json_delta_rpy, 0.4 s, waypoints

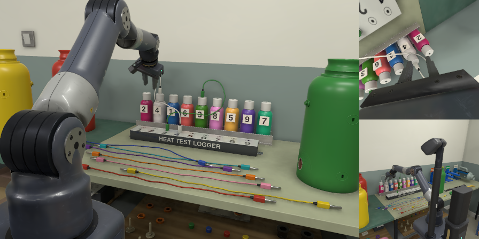R 793 138 225, 58 24 -78, 4 95 32, 36. Base. Camera -302 -375 375, 92 31 -25, 33 -94 2

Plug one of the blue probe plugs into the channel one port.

{"arm": {"position": {"x": -57.5, "y": 42.1, "z": -5.2}, "rotation": {"roll": 19.0, "pitch": 14.5, "yaw": -7.8}}, "base": {"forward": 0.0, "left": -0.1, "turn_left": 0.0}}
